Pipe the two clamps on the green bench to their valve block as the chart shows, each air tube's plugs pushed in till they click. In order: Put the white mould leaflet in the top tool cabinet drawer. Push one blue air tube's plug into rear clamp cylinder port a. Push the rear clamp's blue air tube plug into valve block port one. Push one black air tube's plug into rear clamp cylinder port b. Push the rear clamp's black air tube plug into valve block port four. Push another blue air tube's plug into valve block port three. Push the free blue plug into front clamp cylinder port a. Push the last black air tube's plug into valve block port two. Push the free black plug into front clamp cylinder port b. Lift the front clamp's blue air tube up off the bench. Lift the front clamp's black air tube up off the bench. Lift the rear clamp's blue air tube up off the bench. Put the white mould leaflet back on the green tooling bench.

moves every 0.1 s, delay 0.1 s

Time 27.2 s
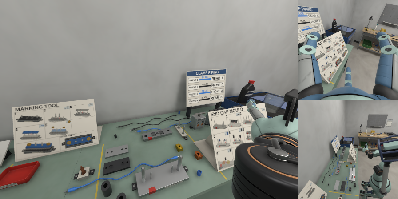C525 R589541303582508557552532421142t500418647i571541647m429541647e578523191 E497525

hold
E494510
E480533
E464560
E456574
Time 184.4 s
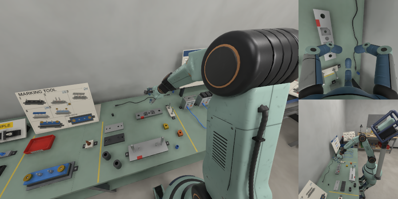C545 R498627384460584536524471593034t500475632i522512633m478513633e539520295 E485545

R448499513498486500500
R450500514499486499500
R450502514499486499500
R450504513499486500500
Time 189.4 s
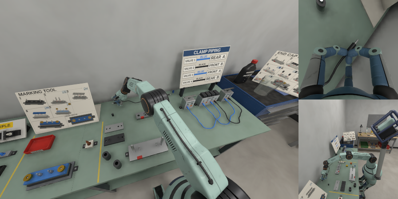C545 R430658399444583499458472586002t500489632i506503630m493506633e506578327 E485545

R517459506501513502500t500506496
R521448506501515502500t500507496i496498498m509493493
R521447507501516502500m508493493
R521448508501516502500
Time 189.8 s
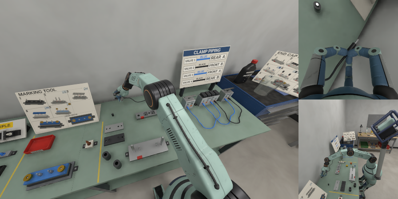C545 R437640401443581511475470592002t500490633i506503630m493507634e512557322 E485545

R520449507501515502500t500507495i495497497m510492492
R520448507501515502500t500507496i496498498m509492493
R521448507501516502500t500507495i495498497m509492492
R521448507501516502500t500507496i496498498
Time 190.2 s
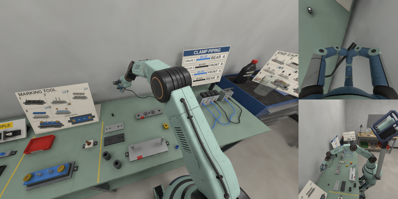C545 R446618405445579526498468595001t500490633i506503630m493507634e519541314 E485545

R520448507501516501500t500507495i495498497
R520447507501516501500i496498497m509492492
R519448507501516502500i495498497
R520448507501516502500i496498497
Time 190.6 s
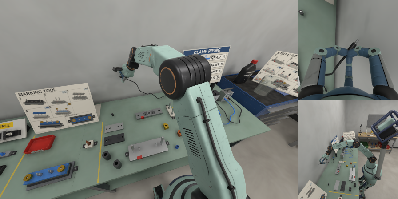C545 R454598408450578538519467593001t500490633i506503630m493507634e523533308 E485545

R521450507501515502500
R522451508501516502500
R525456508500516501500
R529464508500515501500i495498497
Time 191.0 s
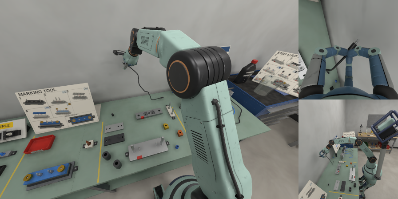C545 R464574413459576551543467584001t500490633i506503630m493507634e527526301 E485545

R534469508500515501500
R539477508500514501500
R544483508500514500500
R549491509499514499500
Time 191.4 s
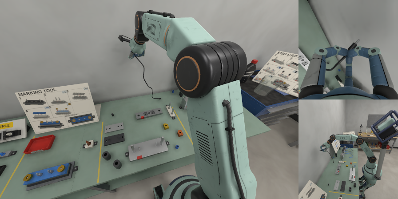C545 R480562416470575559561468573001t500490633i506503630m493507634e532523299 E485545

R552496509499514499500
R554499509499513500500
R553500509499513500500
R554500510499513499500
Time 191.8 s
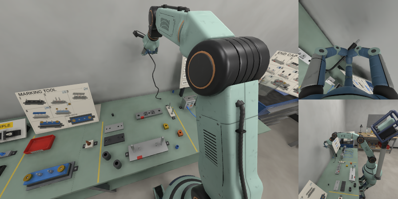C545 R503560420482576562574469560001t500490633i506503630m493507634e538522297 E485545

R554501510498513499500
R554501509498513499500t500508495i494497497m510491491
R555501508499513499500i495498497m509492492
R553500505499513499500
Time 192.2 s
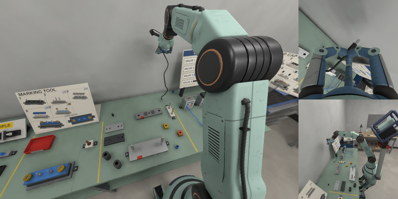C545 R527560424495578563584469545001t500490633i506503630m493507634e543522299 E485545

R550500501498513500500m510492492
R548501494498514500500t500508494i494497496m511491490
R545502487497514500500t500507495i495498497m509492492
R542501479497513500500i495497497m510492492
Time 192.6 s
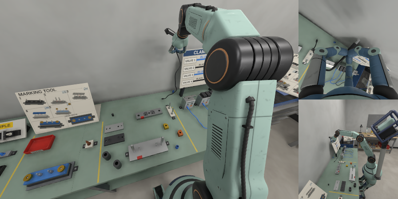C545 R549561423507579561591470528001t500490633i506503630m493507634e547521298 E485545

R541501472497513500500t500508494i494497496m511491490
R537501465496514501500t500509493i493496495m512490489
R535501460495514501500t500510493i492496495
R534501457495514501500
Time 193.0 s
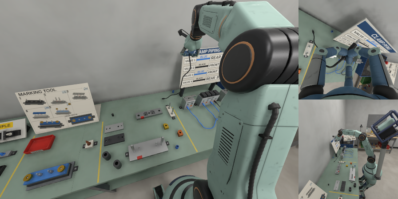C545 R565561413516582555595472513001t500490633i506503630m493507634e550517291 E485545

R534501456496514501500
R534501457496514501500
R534501456496514501500
R534501456497513501500
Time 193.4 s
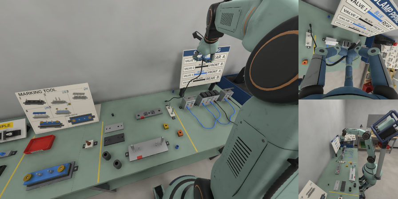C545 R582562392526585545596475493001t500490633i505503630m493507634e551510275 E485545

R535501457497513501500
R535505462498512501500
R535510469498510500500
R534518480498508500500
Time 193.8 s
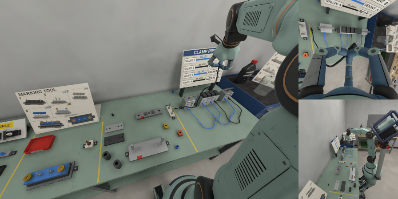C545 R597564374532587538594476476001t500491633i505503630m493507634e551508266 E485545

R534527490498506501500
R534535499498503501500
R533539504498501501500t500509494i493497496m511491490
R532543508498500501500t500508495i494497497m510491491
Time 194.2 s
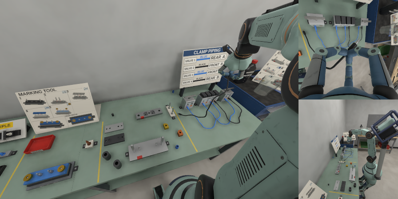C545 R612576370533588534593477470001t500491633i505503630m493507634e555509272 E485545

R531545510499499501500t500509494i493497496m512491490
R529547510499498500500t500510493i492496495m513490489
R526547509499496500500i492496494
R524549508500494500500
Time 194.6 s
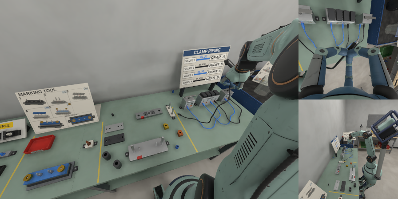C545 R624596374531589532593478473000t500491634i505503630m493507634e563514283 E485545

R523551507501493500500
R520551507501492499500
R518553507501491499500
R517553506501490499500
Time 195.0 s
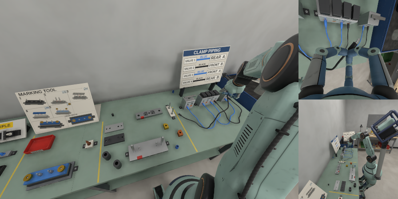C545 R634618377527589536596478483000t500491634i505503630m493507634e573521294 E485545

R516552506501489499500
R512546505502487499500
R507536503503487499500
R503519501502492499500
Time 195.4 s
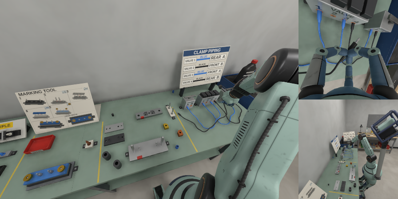C545 R639639379521588542597477499000t500491634i505503630m493507634e583530301 E485545

Rt500509494i493497495m511491490
Rt500507495i495497497m509492492
R499500500
hold
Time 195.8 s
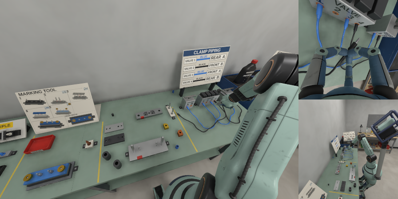C545 R640642379520588544597477503000t500491634i506503631m493507634e584531301 E485545

hold
R498509500501493500500
R497519500503485499500
R496521499504482499500
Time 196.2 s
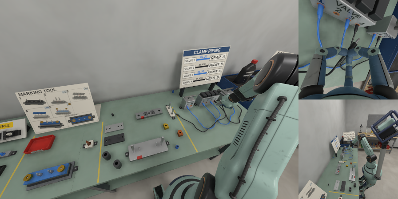C545 R639643380518588545597477507000t500491634i506503631m493507634e584531302 E485545

R494517498504482499500t500508494i494497496m510491491
R492514498504482499500t500508495m510492492
R491513498505481500500
R491513498505481500500
